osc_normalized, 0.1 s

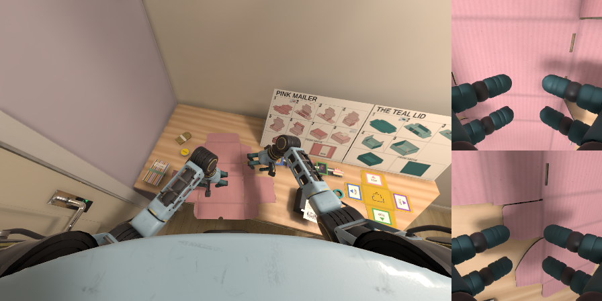R 448 -139 54, 0 42 -91, 1 91 42, 28, tips 19 -22 110, 19 22 109, -19 23 109, -19 -22 109. L 356 55 83, -1 -5 -100, 1 100 -5, 25, tips 19 21 109, 19 -21 109, -19 -21 109, -19 21 109. Base. Head 0 60. Camera 121 -2 774, 50 0 -87, 0 -100 0

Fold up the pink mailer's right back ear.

[0.000, 0.000, 0.000, 0.000, 0.000, 0.000, 0.65, 0.000, 0.031, -0.018, 0.000, -0.051, -0.026, 0.000, -0.051, -0.029, 0.000, 0.051, -0.026, 0.002, -0.001, -0.031, 0.012, -0.001, 0.001, 0.55, 0.000, 0.000, 0.000, 0.000, 0.000, 0.000, 0.000, 0.000, 0.000, 0.000, 0.000, 0.000, 0.000, 0.000, 0.000, 0.000, 0.000]
